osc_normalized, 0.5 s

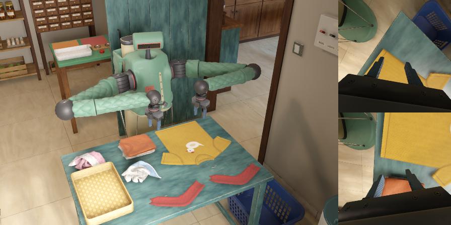R 533 -202 90, 0 -1 -100, 94 35 0, 59. L 544 128 76, 0 0 -100, 93 36 0, 57. Base. Camera 2074 -952 1282, -74 41 -54, 49 87 -1

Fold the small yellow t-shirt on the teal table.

[-0.151, 0.197, -0.210, 0.010, 0.000, -0.451, 0.11, -0.116, -0.117, -0.173, 0.001, 0.003, -0.473, 0.04, 0.000, 0.000, 0.000]
